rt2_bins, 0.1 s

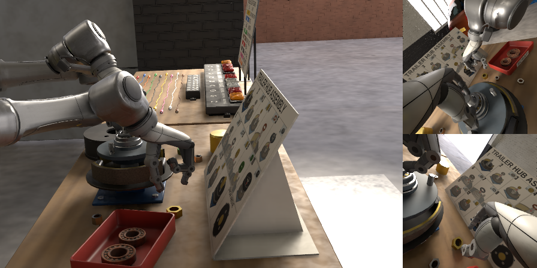R 703 -135 79, 0 0 -100, 85 52 0, 25, tips 14 22 134, 16 80 135, 7 47 80, -11 43 72. L 593 5 151, 0 -1 -100, -87 50 -1, 18, tips 16 -26 122, 17 -73 123, 7 -49 68, -11 -46 61. Base. Camera 789 -1104 487, -2 95 -30, 100 1 -4

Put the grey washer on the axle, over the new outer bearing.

0 128 128 126 128 128 126 194 128 128 128 128 128 128 128 128 128 128 128 128 128 128 128 128 128 128 248 127 130 129 127 126 129 128 128 128 128 128 128 128 128 128
